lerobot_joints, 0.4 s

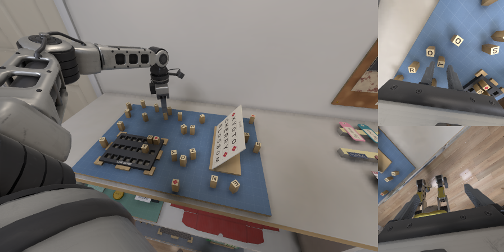R joints 125 52 -90 127 -56 98 -102, 290 -170 264, 0 0 -100, 0 -100 0, 110. L joints 107 64 -119 73 101 -79 -33, 478 469 76, 0 0 -100, -64 -77 0, 30. Torso joints 350. Base. Head 37 40. Camera 108 51 432, 61 46 -65, 60 -80 0
{"right_j1.pos": 125.3, "right_j2.pos": 51.7, "right_j3.pos": -90.0, "right_j4.pos": 126.9, "right_j5.pos": -55.7, "right_j6.pos": 98.5, "right_j7.pos": -102.2, "right_grip.pos": 100, "left_j1.pos": 106.6, "left_j2.pos": 63.8, "left_j3.pos": -118.8, "left_j4.pos": 73.1, "left_j5.pos": 101.2, "left_j6.pos": -78.8, "left_j7.pos": -33.4, "left_grip.pos": 27, "t1.pos": 349.8, "forward.pos": 0.0, "left.pos": 0.0, "turn_left.pos": 0.0, "pan.pos": 37.1, "tilt.pos": 40.2}

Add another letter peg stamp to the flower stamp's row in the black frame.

{"right_j1.pos": 125.2, "right_j2.pos": 51.7, "right_j3.pos": -90.0, "right_j4.pos": 126.9, "right_j5.pos": -55.6, "right_j6.pos": 98.5, "right_j7.pos": -102.2, "right_grip.pos": 100, "left_j1.pos": 106.0, "left_j2.pos": 63.6, "left_j3.pos": -118.8, "left_j4.pos": 72.8, "left_j5.pos": 101.3, "left_j6.pos": -78.4, "left_j7.pos": -33.5, "left_grip.pos": 27, "t1.pos": 349.8, "forward.pos": 0.0, "left.pos": 0.0, "turn_left.pos": 0.0, "pan.pos": 37.1, "tilt.pos": 40.2}
